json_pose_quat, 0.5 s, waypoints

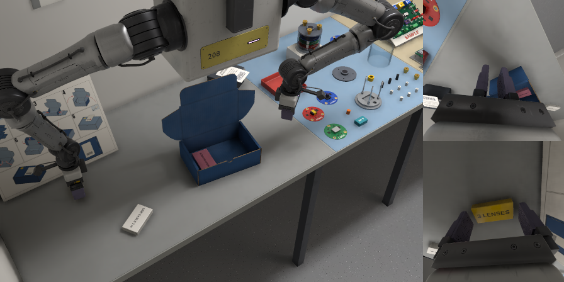R -147 -466 848, 0 1 -100, -99 11 0, 90. L 26 258 968, 0 0 -100, 65 -76 0, 20. Base. Camera 1056 -610 2151, -62 34 -70, 50 87 -2
{"right": {"position": [-0.147, -0.466, 0.848], "rotation": [0.001, -0.665, 0.747, 0.002], "gripper": 0.090}, "left": {"position": [0.026, 0.258, 0.968], "rotation": [0.001, -0.938, -0.346, 0.001], "gripper": 0.020}, "base": [0.000, 0.000, 0.000]}

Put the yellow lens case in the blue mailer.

{"right": {"position": [-0.147, -0.466, 0.835], "rotation": [0.001, -0.669, 0.743, 0.002]}}
